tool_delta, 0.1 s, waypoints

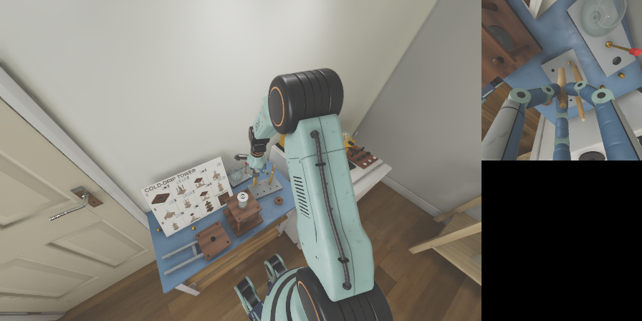R 74 645 513, 0 100 0, 55 0 84, 8, tips 0 -11 145, 11 7 146, -11 7 146. Base. Camera 811, 0 73 69, 100 0 0

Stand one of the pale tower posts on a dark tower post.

R471489460501500499523t500527480i466479468m534480469 B501500500
